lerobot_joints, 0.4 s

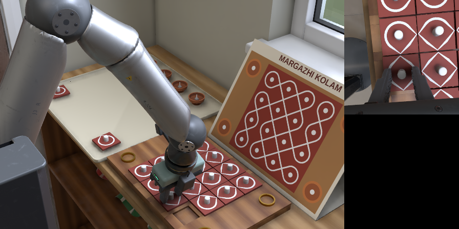R joints 93 22 -8 127 32 38 -127, 31 -393 44, 28 -2 -96, -1 -100 1, 31. Torso joints 459. Camera -678 102 851, 68 -48 -56, -58 -82 0
{"j1.pos": 93.5, "j2.pos": 22.2, "j3.pos": -7.8, "j4.pos": 126.9, "j5.pos": 32.1, "j6.pos": 37.8, "j7.pos": -127.0, "grip.pos": 28, "t1.pos": 458.6}

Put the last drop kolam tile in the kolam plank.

{"j1.pos": 92.5, "j2.pos": 20.8, "j3.pos": -8.4, "j4.pos": 126.8, "j5.pos": 31.0, "j6.pos": 39.1, "j7.pos": -125.3, "grip.pos": 28, "t1.pos": 458.6}
